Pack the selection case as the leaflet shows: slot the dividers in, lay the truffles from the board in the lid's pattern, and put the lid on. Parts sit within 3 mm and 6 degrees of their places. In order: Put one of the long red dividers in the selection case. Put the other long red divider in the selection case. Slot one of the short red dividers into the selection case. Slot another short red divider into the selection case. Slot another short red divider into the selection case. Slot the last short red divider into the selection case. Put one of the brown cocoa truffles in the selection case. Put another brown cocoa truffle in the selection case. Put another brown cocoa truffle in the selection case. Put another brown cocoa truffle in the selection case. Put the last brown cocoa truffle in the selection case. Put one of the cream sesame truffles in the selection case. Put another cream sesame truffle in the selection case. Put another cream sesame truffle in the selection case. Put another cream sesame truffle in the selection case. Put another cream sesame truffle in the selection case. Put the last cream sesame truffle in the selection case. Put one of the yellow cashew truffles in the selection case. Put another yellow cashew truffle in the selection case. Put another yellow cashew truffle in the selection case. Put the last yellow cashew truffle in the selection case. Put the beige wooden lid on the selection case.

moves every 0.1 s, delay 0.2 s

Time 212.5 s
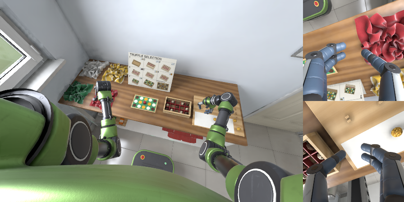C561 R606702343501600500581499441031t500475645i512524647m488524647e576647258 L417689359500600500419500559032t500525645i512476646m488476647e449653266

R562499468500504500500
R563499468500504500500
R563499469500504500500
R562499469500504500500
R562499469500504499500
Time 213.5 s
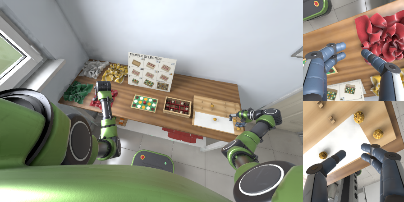C561 R661703316500600500573500432031t500475645i512524647m488524647e600639257 L417689359500600500419500559032t500525645i512476646m488476647e449653266

R524516486
R510513493
hold
hold
hold
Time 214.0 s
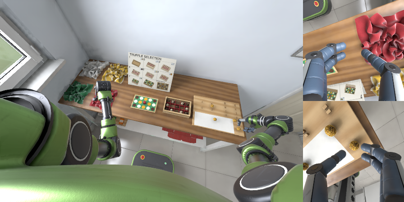C561 R674708310500600500571500430031t500475645i512524647m488524647e613630258 L417689359500600500419500559032t500525645i512476646m488476647e448653266

hold
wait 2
R498499500
R497499500
hold
hold
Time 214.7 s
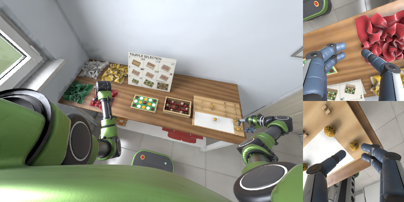C561 R674708310500600500571500430031t500475645i512524647m488524647e613630258 L417689359500600500419500559032t500525645i512476646m488476647e449653266

hold
R499507499
R500515499
R500521499
R500521499
R499514499
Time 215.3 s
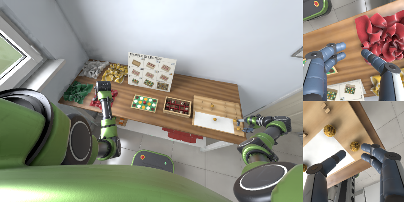C561 R674710310500600500571500430031t500475645i512524647m488524647e614629258 L417689359500600500419500559032t500525645i512476646m488476647e449653266

hold
hold
R499499499t500504500i500496500m500496500
Ri500495500m500495500
Rt500504500i500495500m500495500
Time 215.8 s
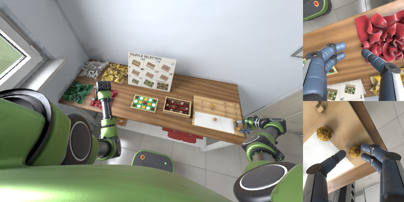C561 R674716310500600500571500430031t500475645i512524647m488524647e616626260 L417689359500600500419500559032t500525645i512476646m488476647e448653266

Rt500504500i500495500m500495500
Rt500504500i500495500m500495500
Rt500504500i500495500m500495500
Rt500502500i500495500m500495500
Ri500498499m500498499
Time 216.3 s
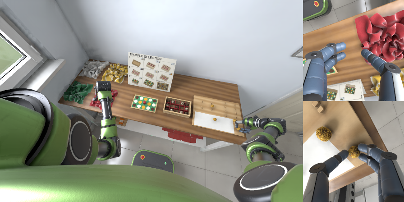C561 R674716310500600500571500430018t500481645i512517647m488517647e616626260 L417689359500600500419500559032t500525645i512476646m488476647e449653266

Rt500505498i500497498m500496498
Rt500509496i500495497m500494497
hold
Rt500508497i500494498
Rt500507498m500493498
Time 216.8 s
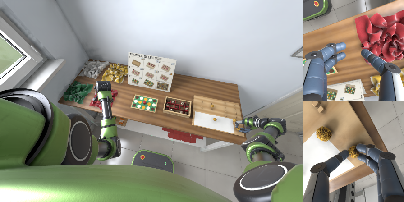C561 R674716310500600500571500430015t500483645i512514646m488515647e616626260 L417689359500600500419500559032t500525645i512476646m488476647e449653266

hold
hold
R499490499
R498479500
R491466502
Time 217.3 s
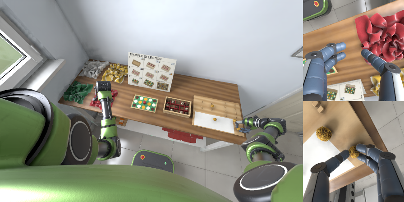C561 R674716310500600500571500430014t500484645i512514646m488515647e616626260 L417689359500600500419500559032t500525645i512476646m488476647e449653266

R481458504500498500500
R463466510500495500500
R448479514500492500500
R436492518499491500500
R432497520499490500500
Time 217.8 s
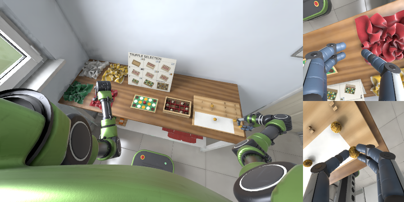C561 R669704311500600500572500431014t500484645i512514646m488515647e607634257 L417689359500600500419500559032t500525645i512476646m488476647e448653266

R431499520500490500500
R432499520500489500500
R432499519500490500500
R432499520500490500500
R432499520500490500500
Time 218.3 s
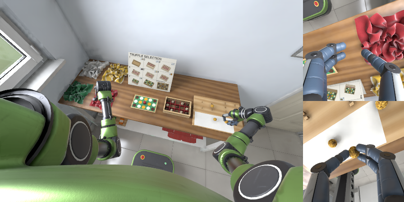C561 R642702320501600500581499442014t500484645i512514646m488515647e589644254 L417689359500600500419500559032t500525645i512476646m488476647e449653266

R432499520500490500500
R432500520500490500500
R432500519500490500500
R433500519500489500500
R433499520500489500500
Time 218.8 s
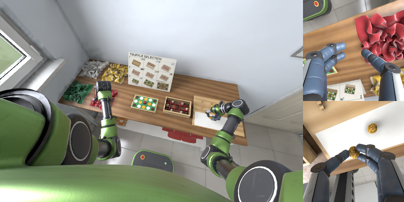C561 R614702329502600499589498454014t500484645i512514646m488515647e576649252 L417689359500600500419500559032t500525645i512476646m488476647e449653266

R433499520500490500500i500496499m500493497
R433499520500490500500
R433499519500490501500
R433500519500490501500
R435500519501490500500
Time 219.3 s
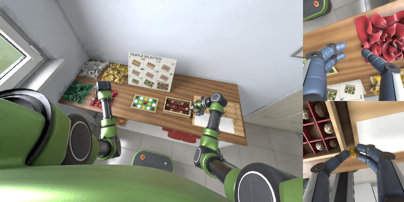C561 R586702338503600499595496469014t500484645i512514646m488515646e568650253 L417689359500600500419500559032t500525645i512476646m488476647e449653266

R439501518501491500500
R451505514501493500500
R466508509500495501500
R482507504
hold
